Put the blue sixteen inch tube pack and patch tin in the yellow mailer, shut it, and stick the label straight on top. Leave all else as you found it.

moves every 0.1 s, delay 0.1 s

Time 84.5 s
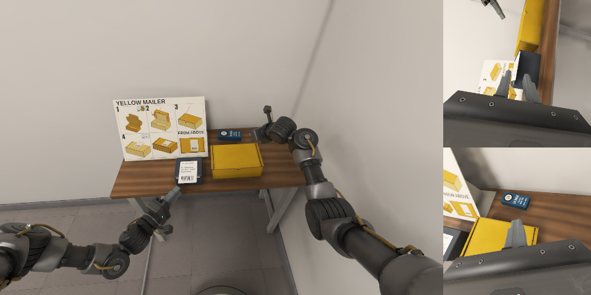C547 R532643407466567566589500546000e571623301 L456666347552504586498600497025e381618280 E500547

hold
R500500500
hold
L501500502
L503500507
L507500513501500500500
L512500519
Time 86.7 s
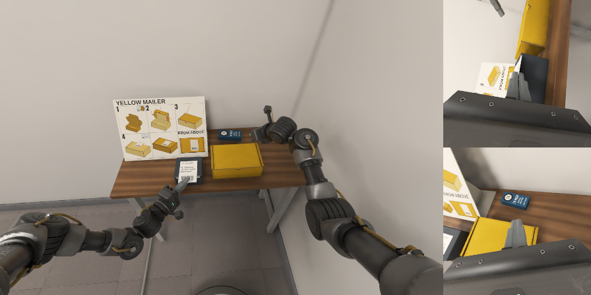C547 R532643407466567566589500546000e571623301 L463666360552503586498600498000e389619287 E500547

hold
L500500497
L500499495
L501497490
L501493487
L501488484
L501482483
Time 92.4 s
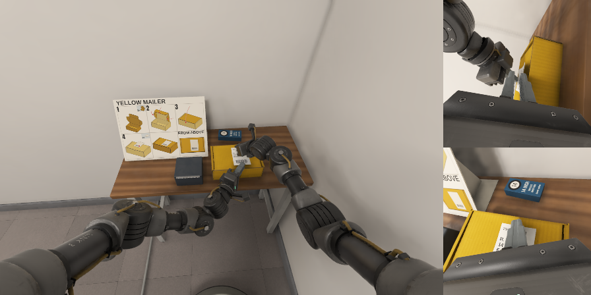C547 R519664407466566567589500546000e566626299 L522661374551503586498600497012e438625299 E500547

L489508495
L482512499
R501505498 L479515503
R501505495 L480515505
R501505489 L486512506
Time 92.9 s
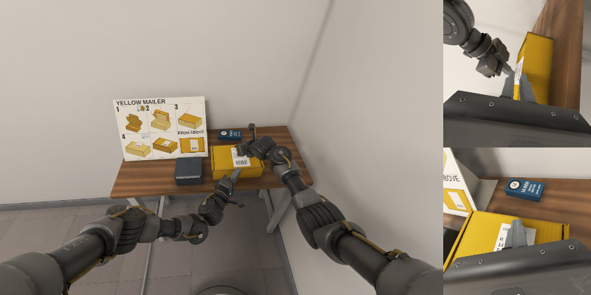C547 R519664407466566567589500546000e566626299 L516665370551503586498600497012e433628296 E500547

R502505483 L493508505
R503505477
R503505474
R503505472
R502505472
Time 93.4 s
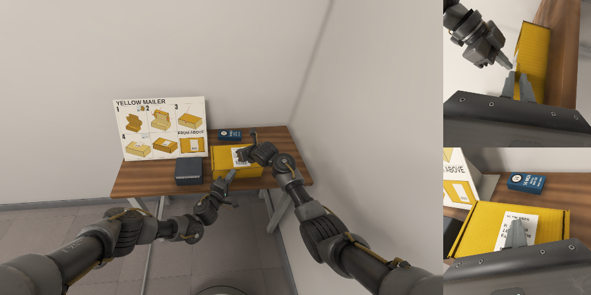C547 R520665398466566567589500546000e568632291 L512668372551503586498600497012e432629295 E500547

R503505474
R503505476
R502505482
R501505488
hold
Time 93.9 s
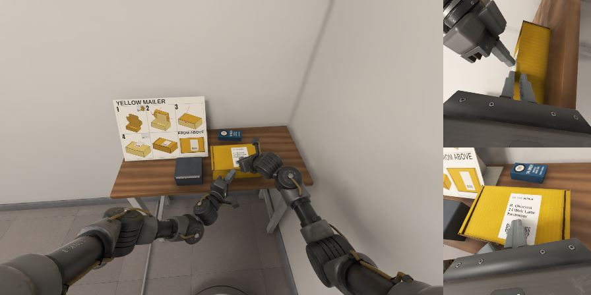C547 R521665386466566567589500546000e571638280 L512668372551503586498600497012e432628295 E500547

R501504498
hold
hold
hold
R502499500 L497500498499500500508
R504492499499500500532 L492499493498500500536
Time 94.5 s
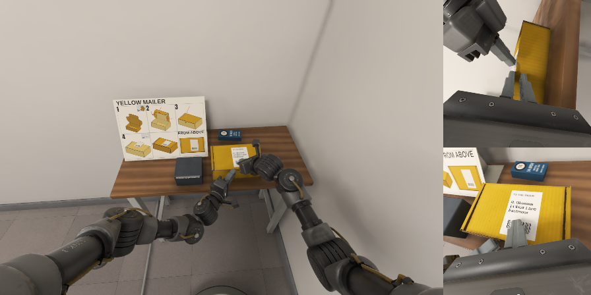C547 R521665384466566567589500546000e571639279 L512668372551503586498600497012e432628295 E500547

R507479497499500500500 L483494488495500499500
R510467493500500500540 L474486484492500499540e456486509
R513458487500500500540 L464478484487500499540e441475513
R516454482500500500540 L459473486483500499536e435467513
R517455481499500500540 L460472488482500498500e437464510
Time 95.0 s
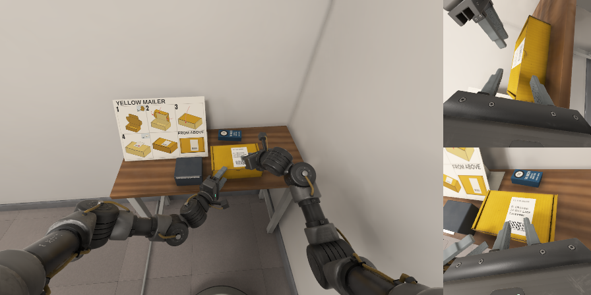C547 R526652380465567566589500546035e571639279 L501662365551515585499599483065e415623298 E500547

R516461483500500500538e483490521 L465474490484501498500
R513472488e509487524 L475482493489501499500
R509485493e534486519 L486489496494500500500
R505495496e531489511 L496496498497500500500
R503499498499500500500
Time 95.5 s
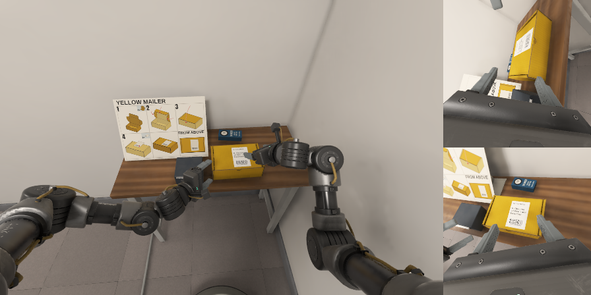C547 R532637374466566567589500546080e571635286 L488653361551531580501593464080e393609301 E500547

R500501499
hold
hold
R500500500
hold
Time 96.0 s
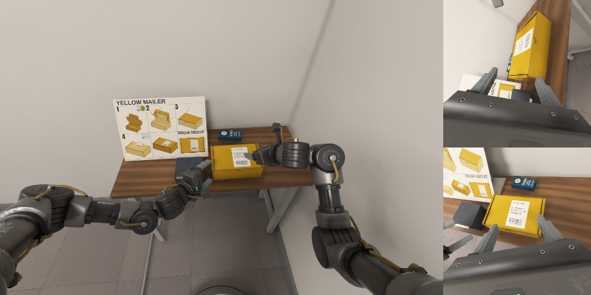C547 R532637373466567566589500546080e575634287 L487653361551531580501593463080e392609301 E500547

hold
hold
hold
hold
hold
